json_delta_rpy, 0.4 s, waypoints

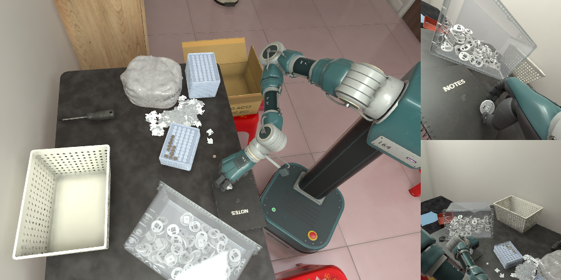R 359 -334 35, 18 -8 -98, 90 -39 20, 30, tips 15 24 124, 24 69 125, 6 70 125, -10 40 66, -22 39 59. Camera 731 -259 949, -45 -21 -87, -56 82 10

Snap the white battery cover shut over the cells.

{"arm": {"position": {"x": 1.4, "y": 0.0, "z": 2.4}, "rotation": {"roll": 5.8, "pitch": 13.1, "yaw": 0.0}, "grip": 0.32, "thumb": {"thumb_x": -0.1, "thumb_y": -0.1, "thumb_z": -0.1}, "index": {"index_x": 0.0, "index_y": 0.3, "index_z": -0.1}, "middle": {"middle_x": 0.0, "middle_y": 0.1, "middle_z": 0.0}, "ring": {"ring_x": 0.0, "ring_y": 0.1, "ring_z": -0.4}, "little": {"little_x": 0.1, "little_y": 0.0, "little_z": 0.0}}}
